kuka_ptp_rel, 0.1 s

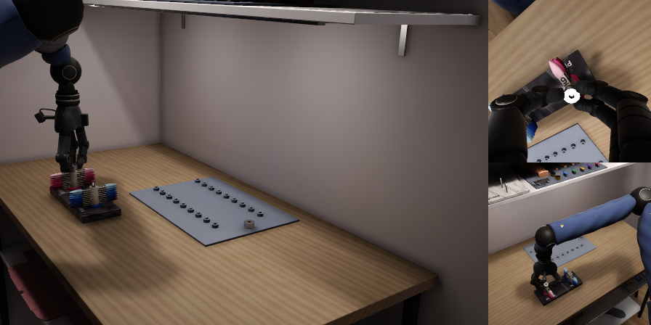R joints -28 124 32 116 -75 25 122, 627 -476 79, 0 0 -100, 96 26 0, 13, tips 0 -19 158, 15 16 160, -15 17 159. Torso joints 415. Base. Camera -592 -1293 534, 92 26 -29, 28 -96 3

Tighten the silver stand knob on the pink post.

PTP_REL {A1 -0.43, A2 -0.16, A3 0.60, A4 -0.21, A5 -0.39, A6 0.05, A7 10.25}
GRIP(0.3)
